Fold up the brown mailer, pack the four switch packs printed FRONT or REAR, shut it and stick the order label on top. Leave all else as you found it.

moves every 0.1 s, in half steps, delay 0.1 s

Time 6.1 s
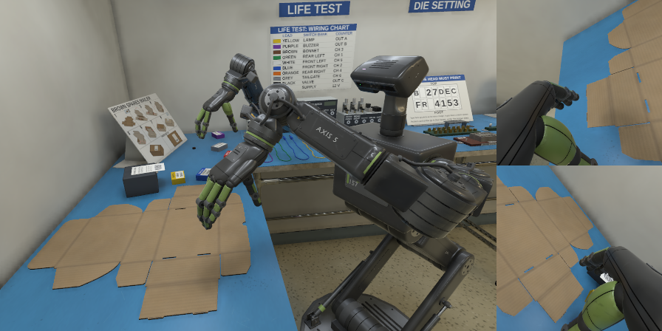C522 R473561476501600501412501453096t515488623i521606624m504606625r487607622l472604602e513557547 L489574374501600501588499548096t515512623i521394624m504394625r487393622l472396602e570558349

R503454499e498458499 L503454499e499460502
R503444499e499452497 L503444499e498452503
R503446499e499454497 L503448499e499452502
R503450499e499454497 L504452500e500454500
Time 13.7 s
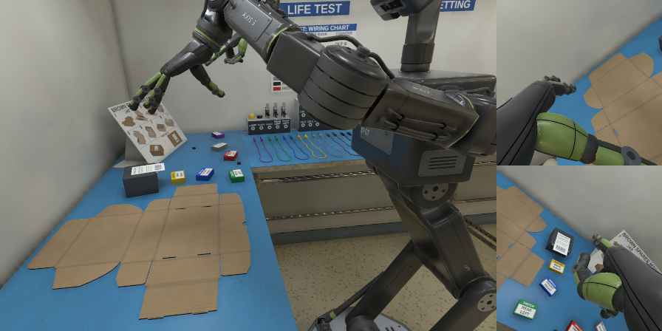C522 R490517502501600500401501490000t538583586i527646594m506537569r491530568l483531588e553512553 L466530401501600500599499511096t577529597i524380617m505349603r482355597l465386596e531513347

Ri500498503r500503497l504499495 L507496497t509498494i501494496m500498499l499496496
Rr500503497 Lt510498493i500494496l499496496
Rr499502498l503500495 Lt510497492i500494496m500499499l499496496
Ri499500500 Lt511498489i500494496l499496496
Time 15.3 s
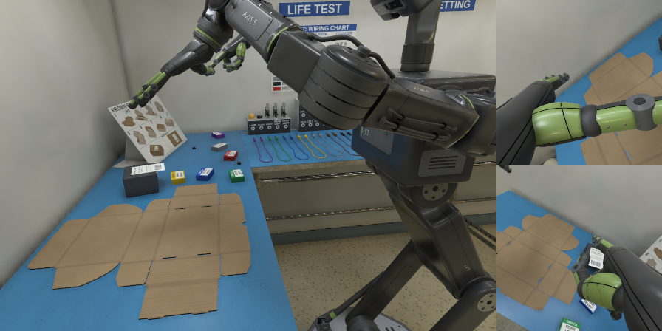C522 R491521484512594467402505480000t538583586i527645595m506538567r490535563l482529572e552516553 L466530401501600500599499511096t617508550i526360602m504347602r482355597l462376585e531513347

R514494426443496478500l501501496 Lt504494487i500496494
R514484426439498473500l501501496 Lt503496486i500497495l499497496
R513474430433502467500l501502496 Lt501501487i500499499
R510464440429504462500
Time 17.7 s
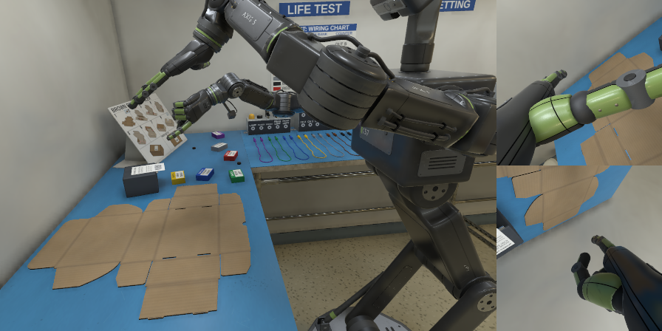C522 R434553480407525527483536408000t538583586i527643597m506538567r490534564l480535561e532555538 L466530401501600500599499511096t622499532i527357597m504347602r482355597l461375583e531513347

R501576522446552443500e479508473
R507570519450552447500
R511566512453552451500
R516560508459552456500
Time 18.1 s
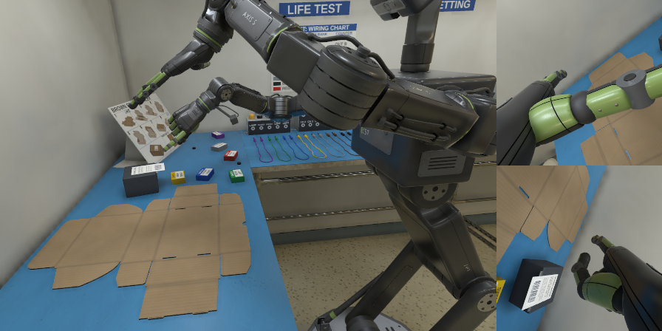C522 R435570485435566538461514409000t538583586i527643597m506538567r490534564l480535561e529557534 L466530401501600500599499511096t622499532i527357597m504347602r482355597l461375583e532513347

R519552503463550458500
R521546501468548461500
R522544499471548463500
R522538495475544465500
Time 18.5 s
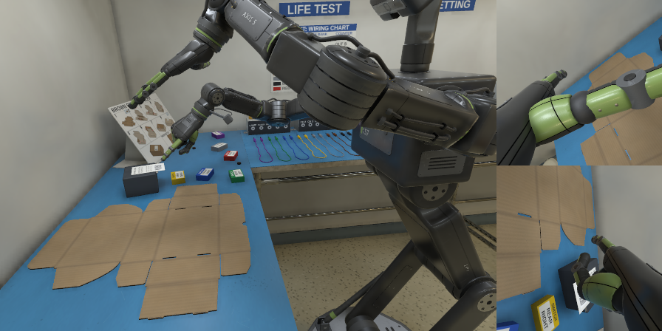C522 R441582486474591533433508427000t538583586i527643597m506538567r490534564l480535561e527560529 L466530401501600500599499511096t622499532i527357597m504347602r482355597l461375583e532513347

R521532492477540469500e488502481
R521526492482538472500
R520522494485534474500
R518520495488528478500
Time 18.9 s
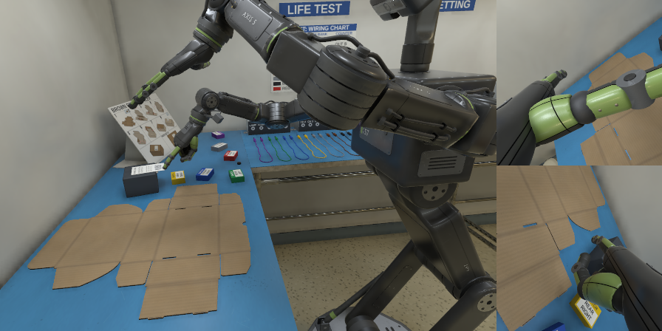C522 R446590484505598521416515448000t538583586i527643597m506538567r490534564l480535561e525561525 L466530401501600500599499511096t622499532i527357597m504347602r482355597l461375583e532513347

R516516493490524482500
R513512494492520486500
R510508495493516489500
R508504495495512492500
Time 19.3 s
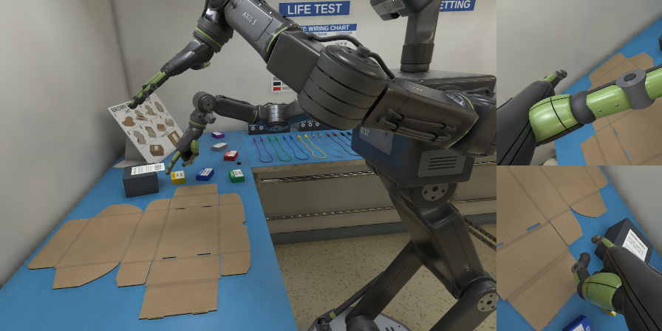C522 R449594483521597512411524461000t538583586i527643597m506538567r490534564l480535561e524562523 L466530401501600500599499511096t622499532i527357597m504347602r482355597l461375583e532513347

R507500497499508494500
hold
hold
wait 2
L503530473499504497500
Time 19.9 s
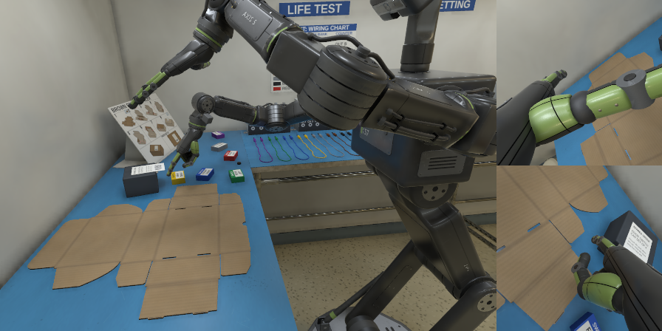C522 R450595482525596509410526465000t538583586i527643597m506538567r490534564l480535561e524562522 L466530401501600500599499511096t622499532i527357597m504347602r482355597l461375583e532513347

L501566449500508493500
R502498497 L500588432500510488500
L502596426500512488500
L504598427500512488500
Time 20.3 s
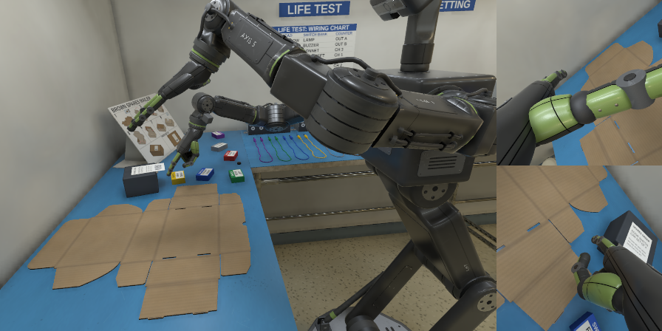C522 R450595482525596509410526465000t538583586i527643597m506538567r490534564l480535561e524562522 L466542392506600500600494506096t622499532i527356597m504347602r482355597l461375583e533521339

L503598428500512488500e530550448
L503596431500512488500
L503598428499512490500
L502598430499512490500
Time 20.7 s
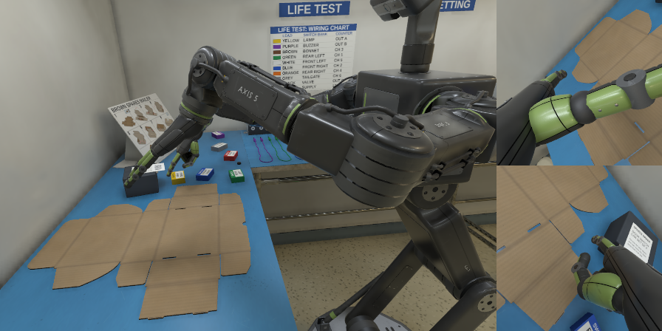C522 R450595482525596509410526465000t538583586i527643597m506538567r490534564l480535561e524563522 L467566375516599499599484496096t622499532i527356597m505347602r482355597l461375583e541536325

L502598430499512487500
L503598428499512487500
L504590434499510490500
L504556460500506496500
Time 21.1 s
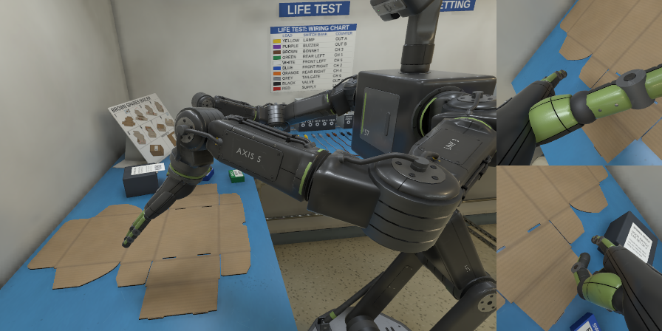C522 R450595482525596509410526465000t538583586i527643597m506538567r490534564l480535561e524563522 L467585361523597497596476488096t622499532i527356597m504347602r482355597l461375583e545543321

L501518487
hold
L502496504
hold
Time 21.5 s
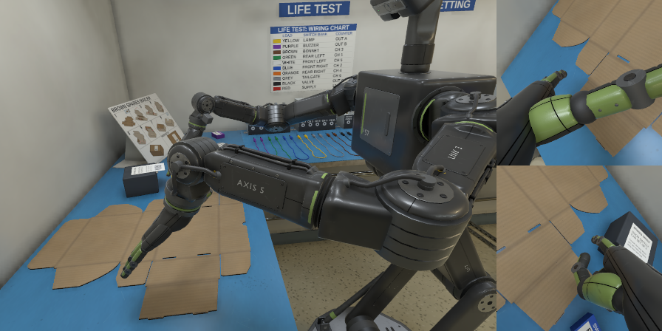C522 R450595482524596510410526465000t538583586i527643597m506538567r490534564l480535561e524563522 L468593356525597496596474485096t622499532i527356597m504347602r482355597l461375583e547546320

hold
L502498501
hold
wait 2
R489518498506498487500 L490520501498500485500
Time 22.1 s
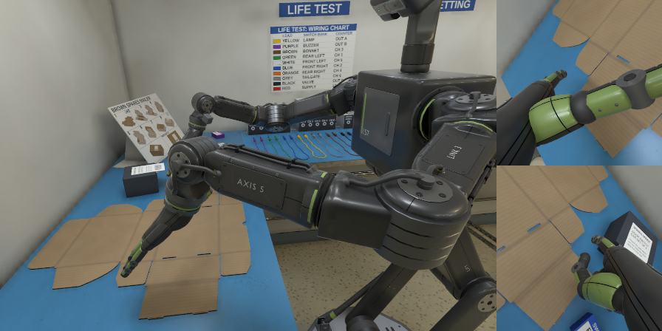C522 R450595482525596509410526465000t538583586i527643597m506538567r490534564l480535561e524563522 L468593356525597496596475485096t622499532i527356597m504347602r482355597l461375583e547546320

R477540495510498476500 L481544500495500471500
R475552491510498473500 L480558502496500469500
R484554495508498479500 L487556499497498479500e460508553
R498548499 L500550500497498489500
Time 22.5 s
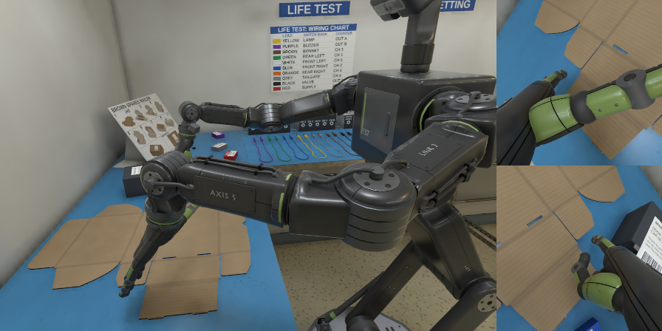C522 R446603481540591515416542466000t538583586i527643597m506538567r490534564l480535561e518560511 L464602356542590494589457486096t622499532i527356597m504347602r482355597l461375583e538548330

R508536503 L507538500
R510520504 L509520501
R505506503500500500500
R500504500 Lm500503504
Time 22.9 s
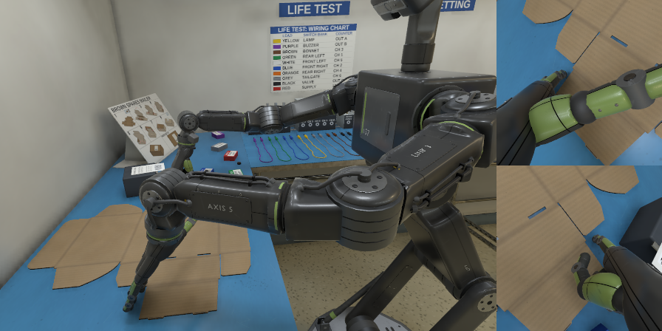C522 R446610481541590517417544466000t538583586i526645595m506538567r490534564l480535561e517561507 L465609356544590494589456488096t622499532i527356597m504345600r482355597l461375583e537550333

Ri501497504 L500506500m501505506
R504502498i501496505 L506504499m501506507
R519502488i501495505 L519504493m501506507
R534504476i501495505 L531504484m501506506
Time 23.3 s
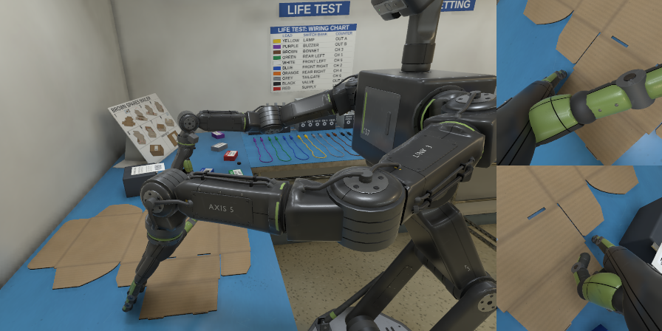C522 R447610481540590516416543466000t538583586i526644597m506538567r490534564l480535561e518562508 L465609355543590494589457487096t622499532i527356597m505345600r482355597l461375583e538550331

R541502469502500497500 L541502481m501505506
R545502467i504495505 L544502478m499504505
R545504467i506495505 L543502477m497505505
R545504469i509496504 L543502480m496503503
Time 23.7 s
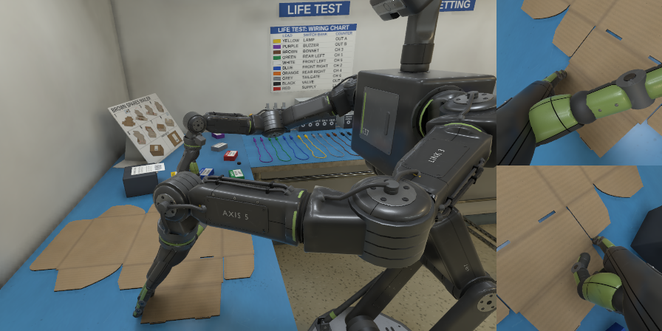C522 R454610474540590516416543467000t538583586i525643598m506538567r490534564l480535561e521566512 L472609352543590494589457487096t622499532i527356597m505345600r482355597l461375583e544551324

R557504481i510497503 L559502490m495502502
R570504497500496496500i510497502e524518537 L574502499m496504504
R577504506i507497503e529516544 L583500503499498497500m500507508
R578502507502496494500i500497504 L585500504499496497500m505509511
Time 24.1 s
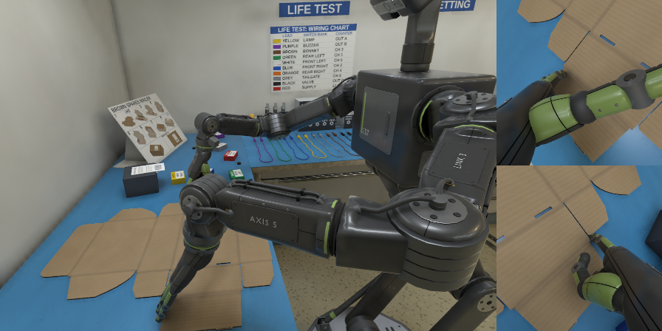C522 R465610472539590516416543466000t538583586i533644596m506538567r490534564l480535561e524570517 L484609351543590494589456487096t622499532i527356597m500344599r482355597l461375583e551551317

R576502507502496494500i492497505 L582500505m509511512
R576502507500496496500i488494507 L584502506m511512512
R573504508i488496505 L584504506500498496500m510509508e546490472
R572504510502498497500i490498501 L581504506m506507506
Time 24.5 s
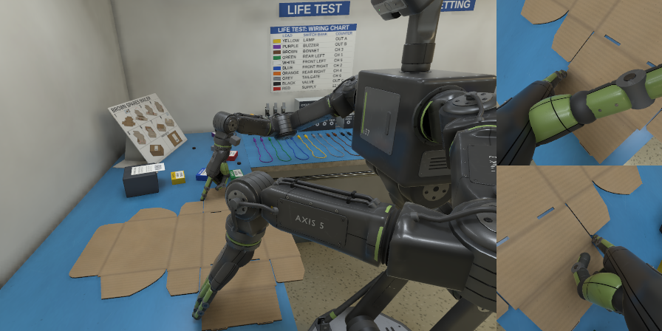C522 R480610473539590517417543464000t538583586i524644596m506538567r490534564l480535561e532573526 L500609352542590495590457489096t622499532i527356597m508348604r482355597l461375583e563550309

R565502510503498495500i496500500 L574502506500498493500m500505505
R553500510i506504495 L564502507m492503503
R544502509i512504495 L551502506m487502503
R536500506i512503495 L542502505m487502502
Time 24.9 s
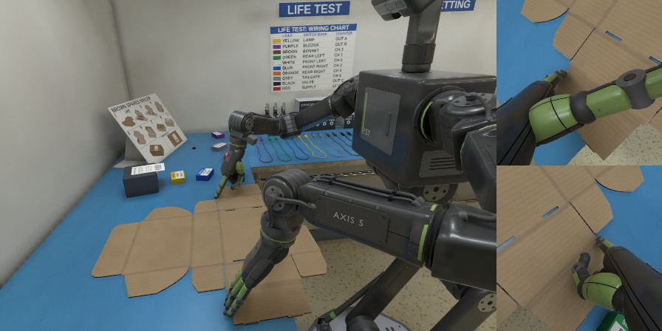C522 R492610475540590518418544464000t538583586i521648591m506538567r490534564l480535561e538575533 L514609353543590495590457490096t622499532i527356597m507347602r482355597l461375583e572548304

R521498504i512502496 L527500503m488504504
R506494502500498500500i512500498 L512496500499500497500m494506506
R489470507498496503500i508500499 L498472503502500504500m502506506
R472448515494494510500i500497504 L492448516504500512500m511503504
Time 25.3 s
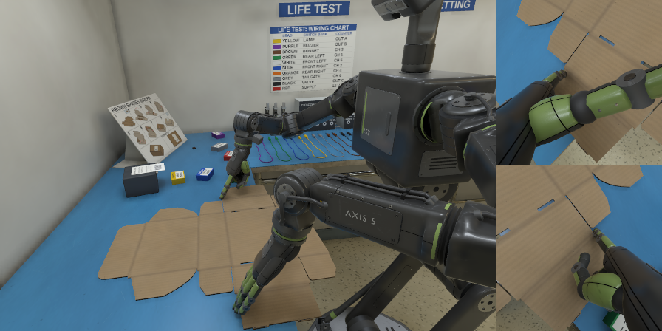C522 R495610476540590518418544463000t538583586i536650587m506538567r490534564l480535561e540575535 L518608354543590495589456490096t622499532i527356597m495348603r482355597l461375583e575548303

R452454520488484516500i492496508 L495464549506504525500m512499500
R437476522480472520500i491495508 L502502579509508531500m506497497
R428492521476464523500i493496506 L507524597511510535500m500498497
R426502520476462523500 L510530596510510532500
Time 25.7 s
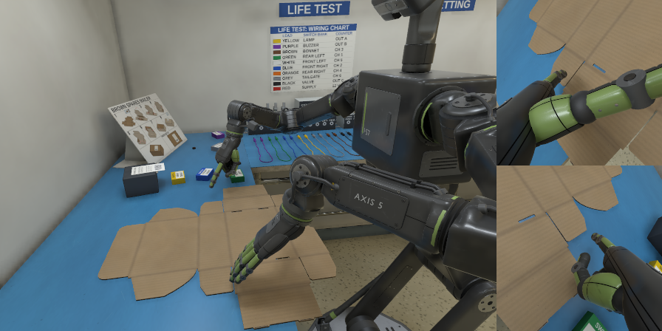C522 R481602480524596512422526443000t538583586i528644596m506538567r490534564l480535561e540571538 L516605368522598499596478483096t622499532i527356597m506348603r482355597l461375583e575550303

R426506517476462523500 L511530595510512532500e478536517
R425508514478460524500 L510532594512512534500
R427508515478460524500 L510532594514510535500m499499500
R428508516478460524500 L510532594512510534500
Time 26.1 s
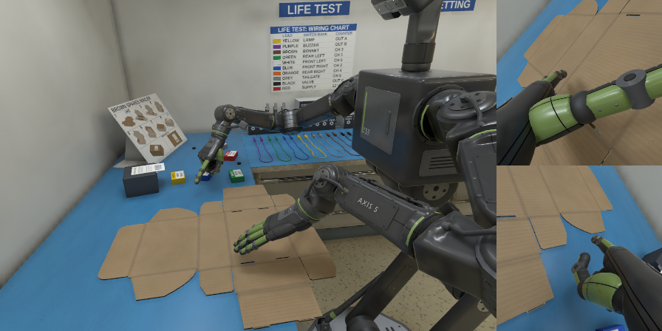C522 R463604483506600499439503421000t538583586i527643597m506538567r490534564l480535561e539572536 L517613389498600507597503474096t622499532i527356597m505347602r482355597l461375583e570560308

R426508517478460524500 L510532594511510535500
R431506516479464522500 L509532591511510535500m500500499e485582550
R460504508486478515500 L509532591512510534500m500499498e491580556
R489500503496492507500 L509532591512510534500m500500499e499580561
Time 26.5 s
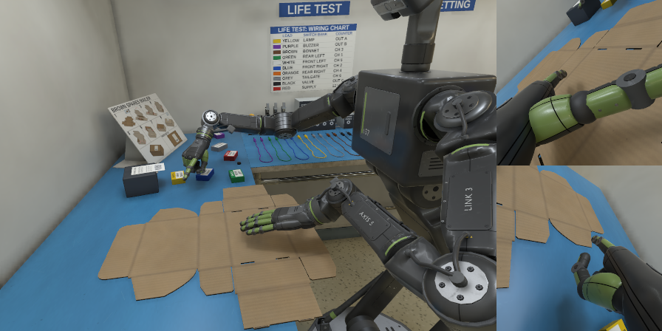C522 R449606486494599484460483410000t538583586i527643597m506538567r490534564l480535561e533572528 L518619407477596515591526469096t622499532i527356597m504346602r482355597l461375583e567573316

L511532592511510535500m500500501e507578564
R504498500 L511532587509510534500m500501501e510572563
L505518553506506520500
L501504517
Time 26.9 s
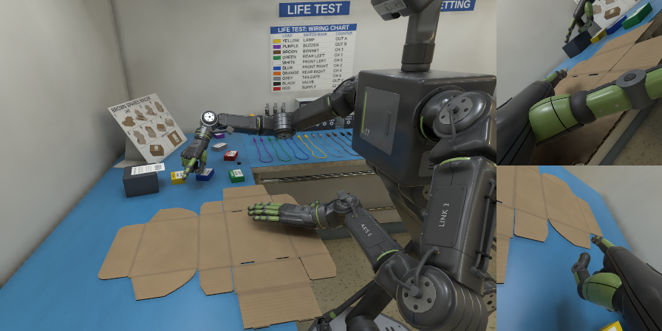C522 R449606486493598484462482409000t538583586i527643597m506538567r490534564l480535561e532572527 L519626427458587524580549465096t622499532i527356597m504347602r482355597l461375583e568590329

hold
hold
hold
hold
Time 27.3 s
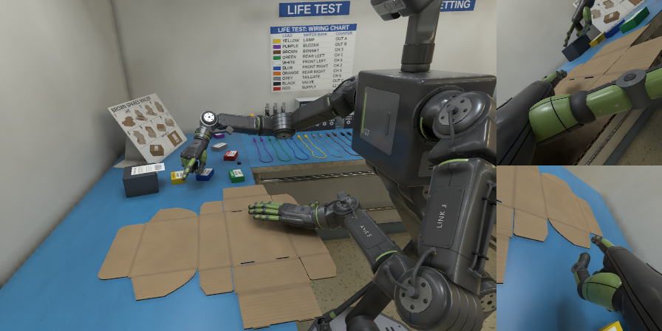C522 R449606486493598484462483409000t538583586i527643597m506538567r490534564l480535561e532572527 L519626427457587525580550466096t622499532i527356597m504347602r482355597l461375583e569592331

hold
R502498501 L502498497
hold
hold
hold
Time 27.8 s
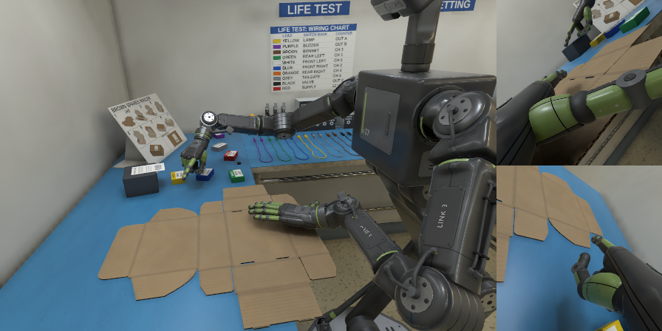C522 R448606486493598484462483409000t538583586i527643597m506538567r490534564l480535561e531572527 L519626427457587525580550466096t622499532i527356597m504347602r482355597l461375583e569592330

R500498493496496502500 L496524491498498515500
R496502488491492504500 L491546485496496528500
R492504486489490503500 L492540486496498533500
R491504487491490504500 L489522491493500533500
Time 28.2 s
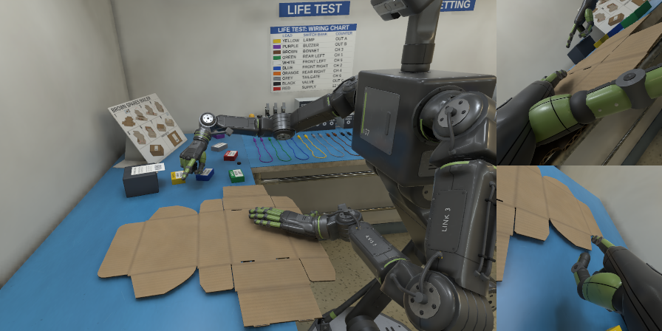C522 R448607484492598479465478409000t538583586i527643597m506538567r490534564l480535561e531572526 L517632425445581522573559466096t622499532i527356597m504347602r482355597l461375583e573594331

R492502486491490504500 L489512495493500533500e507512511
R494504487491490504500 L488508497495500535500t499502499
R493504489491490504500 L486508496495500535500t499503499
R493502481491490504500 L488508497494500532500
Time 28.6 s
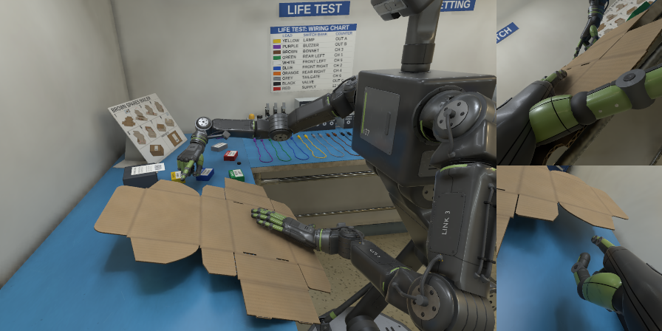C522 R445608481492595471474470408000t538583586i527643597m506538567r490534564l480535561e526571519 L513634424425563519554575462096t622500530i527356597m504347602r482355597l461375583e576598334

R498504454489488503500 L494504498497500519500t499502501
R504506427489486503500 Lt500500501
R504506415489486503500 Lt501495498
R505506413489488503500 Lt502493499r500501501
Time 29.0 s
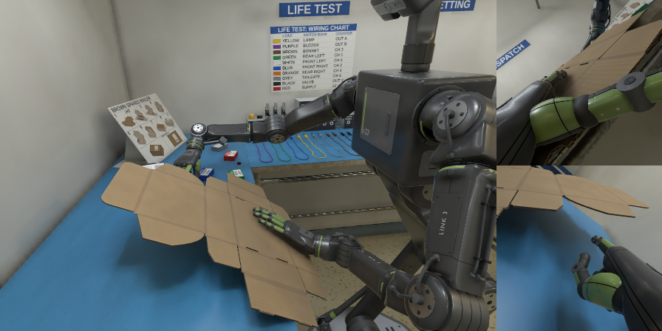C522 R445610468493592462483462409000t538583586i527643597m506538567r490534564l480535561e523571510 L512635424420557518547579461096t621500530i527356597m504347601r482355597l461375583e576599336

R505506413489486503500 Lt502493499
R507506422489486503500 L501498498t501495498
R509502449492490502500 L507492500503500488500t500498496
R512500481497494501500 L513488501505500473500t499504498
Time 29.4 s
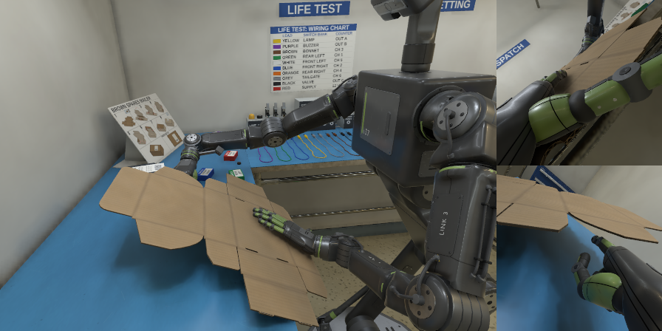C522 R445612452496589455492455411000t538583586i527643597m506538567r490534564l480535561e519571500 L512634424422560518550578462096t623492527i527356597m504347602r483355597l461375583e576599335

R514496500500494500500 L516484501505500465500t499505497
R515496502500494500500i500500499 L514482500504500464500t499506503e488480481
R513496501500494500500i501501498 L508480495501500465500t499504505r499500501e478476482
R512496500500494500500i501502497 L501478491499500464500m500500501r499501502e473474483
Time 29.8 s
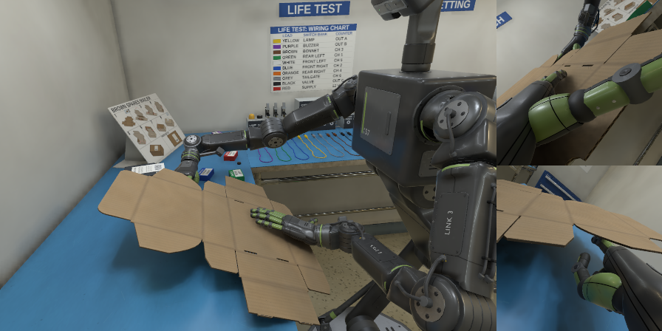C522 R448611452497589455496455411000t538583586i526643597m506538567r490534564l480535561e520571500 L515632424437575520566566464096t622498527i527356597m504346601r483354596l461375583e576597332

R513498499500494500500i501502497 L497478489500498462500m500501502r498502503e467472484
R513496499500494500500 L494478487498498461500t500500501m499503504r498504505
R513496499500492500500i501500501 L492486486497498463500m498505506r496502502
R513496499499492502500i501498503 L492496486496498465500m495505505r494499497
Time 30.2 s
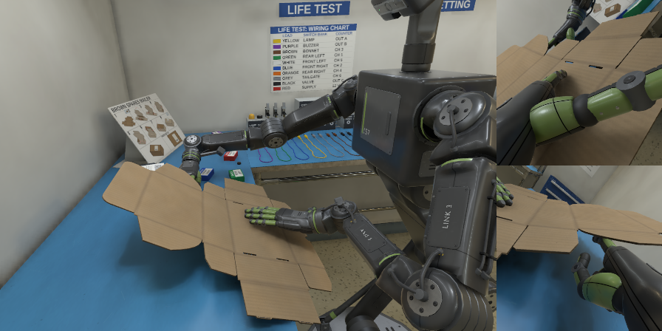C522 R450611452500589455499455411000t538583586i526644595m506538567r490534564l480535561e520571500 L516627423458588520580547463096t622499531i527356597m506345601r484353596l461375583e570591329

R513498499499494502500i502497504 L494518487497498475500m493503503r493496494
R514494500502492501500i503497503 L495538490m491501501r492496494
R524474499508482503500i504500500 L496536491m489504503r494496494
R536456499514470504500i504503496 Li500502502m488506506r499497495l499500500
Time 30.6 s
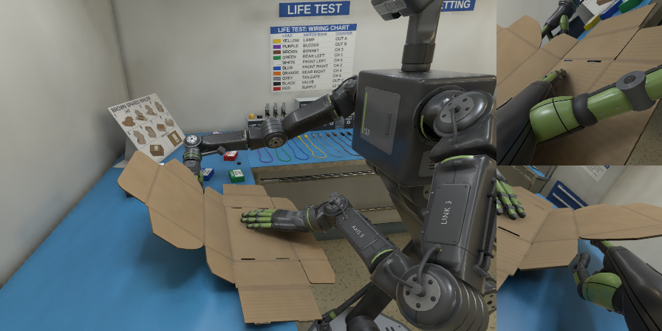C522 R453611452503590456505456410000t538583586i527640601m506538567r490534564l480535561e520571500 L516629422467592520584538462096t622499531i527354594m505342596r478350590l461374582e567588327

R548450499518466505500i503506492e497484519 Li500504505m490508508r504499498l498499499
R556456502521468504500i501506492 L498514492i501506506m493512513r506504506l496499497
R567464507525470506500i500507491 Li500508508m498512513r505507510l495498496
R574474511525474509500i499505493 Li500509509m502511512l498498497
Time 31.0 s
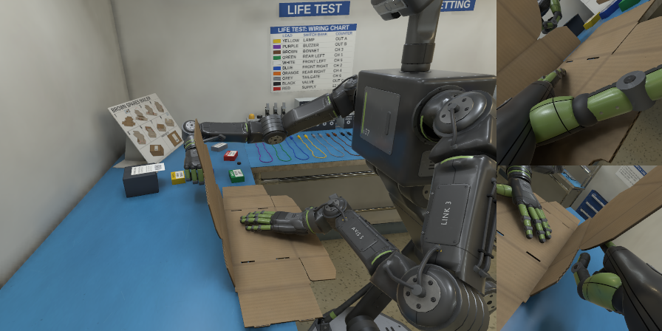C522 R465601453508596473530472409000t538583586i527646594m506538567r490534564l480535561e521570507 L515630421468593520585538462096t622499531i528356596m500345599r482352593l457374581e567588328

R583484515529484511500t498500499i500502497 Li498508509m506510511l502500500
R589496516532496513500t497498500i501498503 L502512494498496492500i497505507m508509510r500503504l504502503
R590508514535504512500t498497501i503493509 Li495504505m510507508r500504505l504503505
R583516510532506513500t498497500i505493509 Li493504505m510507508r499505506l502503504
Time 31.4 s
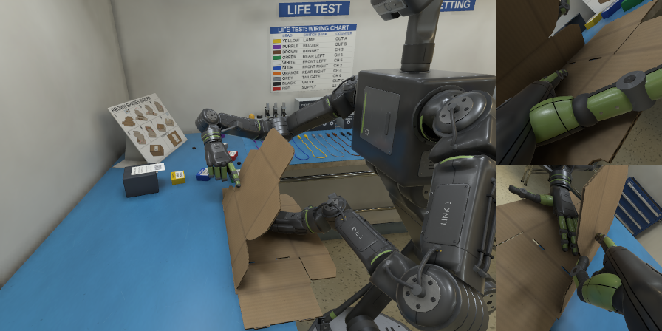C522 R482601458501600497535497407000t536578592i526646593m506538567r490534564l480535561e529575520 L515630421468592520585538463096t622499531i529357598m504346601r483354597l460375582e567588327

R553512505521504508500t498501497i505491511 Li492503503m509508508r498506506l501502503
R516502501t497506492i504490510 Li492500500m504508508r496505504
R476494497499498497500t497506493i505491509 Li496496494m498506506r494503502
R442486494495496497500i506498502 Li499496494m493504504r493503502
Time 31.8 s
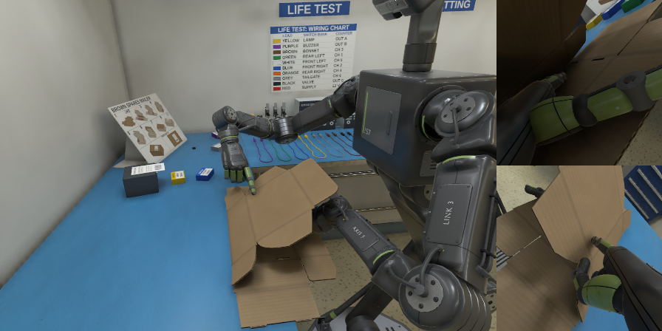C522 R489602459498600505533506406000t533580588i527642599m506538567r490534564l480535561e532576523 L516629421467592520585538463096t622499531i522357598m510347603r484356598l461377585e567588328

R423486494492496497500i503500499 Li505496494m488504503r493503503
R421488495494498498500t499500499i498504494 Li510496495m487505504
R424502497497502501500t499500500i492505494 Li512497495m488506505r497505506
R426514498499506502500i489506491 Li508496494m490507507r500504506l499498497
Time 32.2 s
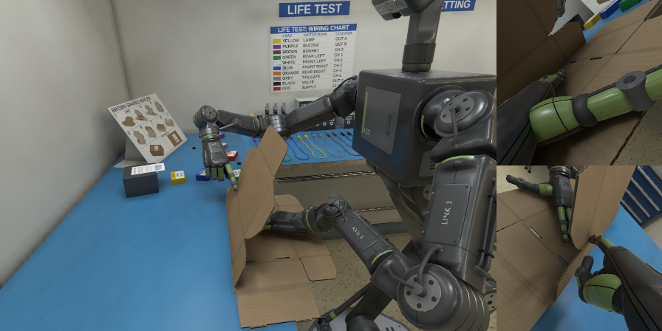C522 R473600458500600500534500406000t532582585i530642598m506538567r490534564l480535561e524571515 L516630422468593520585538462096t622499531i529354594m502345600r479354596l461376585e567588328

R442524501501510503500i489505493 Li499499498m495506508r503504506l497497495
R462526504503512502500i499500500 Li494500500m500505506r506506507l498498497
R472526506505514503500i506497505 Lm506507509r507504505l501501502
R476526508505514503500i507496506 Lm510504505r507501501
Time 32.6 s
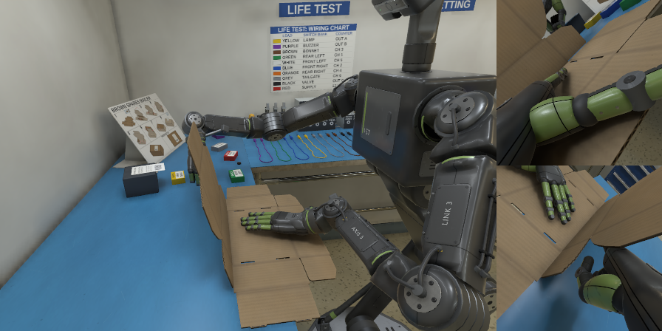C522 R462605459500600501527501404000t531582586i521647592m506538567r490534564l480535561e520567507 L515630421467592519585538463096t622499531i529355596m500346601r483354597l459374581e567588328

R483528534507510504500 Lm511498497r504499498l502502503
R494528562510506504500 Li499496494m511496493r500496494l501500500
R509518576510502504500i501500501 Li498496494m508496493r495497496l500499499
R523506572510502504500 Li497496494m500496493r491502501l498498497
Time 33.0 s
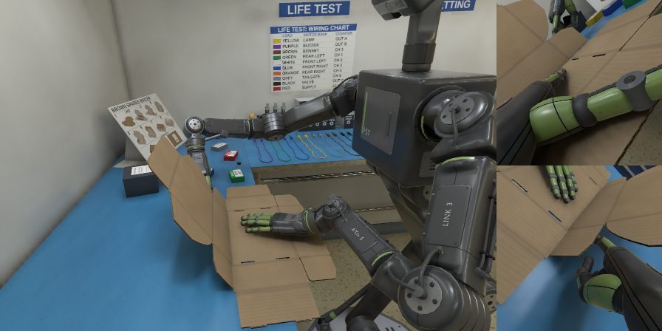C522 R459611468498600507520508402000t531582586i526644596m506538567r490534564l480535561e520568509 L515631421468593520586537464096t622499531i528354594m511343597r486351592l461375583e567588328

R543490548508502503500e530508561 Li497496494m492495493r494505505l496499497
R559476518504502500500i502502497 Li498496494m487496493r498506507l495498496
R566472492503506499500i503504494 Li500496494m487498497r501510511l496498495
R567478476500514500500 Li502502502m497503504r502508510l498497495
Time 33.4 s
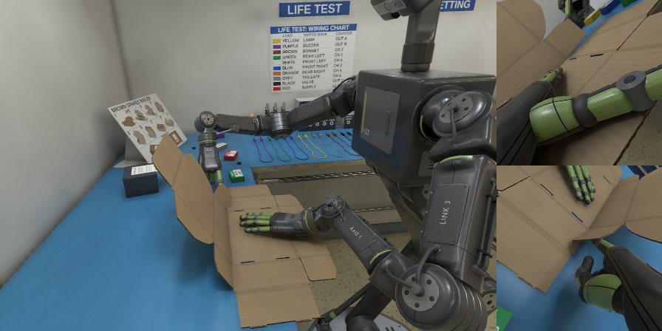C522 R468609476497599512518512402000t531582586i526644597m506538567r490534564l480535561e527570522 L515631421469593519586536463096t622499531i525350588m502339592r480351591l457373580e567588328

R566484463498522499500 L502506497i502505507m503504506r503507509l503500501
R563490457498528499500 Lm506506509r504505507l504501503
R554496456500534500500i502504494 Li501500500m504506508r504505507l504503505
R544502457500536500500i501504494 Li502496494m505507509r504506508
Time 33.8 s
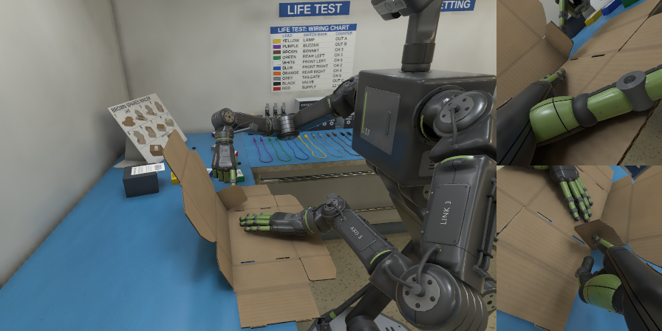C522 R482606469499599512500512401000t531582586i528645596m506538567r490534564l480535561e535575529 L515630421469593519586536464096t622499531i527354594m503343597r483352594l459373580e567588328

R537506457500536500500i500504494 Lm506505506r503508510l502503503
R529510457500534500500i499504494 L504506498i501496494m507505506r501511512l501502503
R519506470498524499500i498504494 L506486487495506492500i499501501m506503504r499508509
R507500493i498504494 L506460475493512489500i499503504m503503503r497504504l500501502e476448466
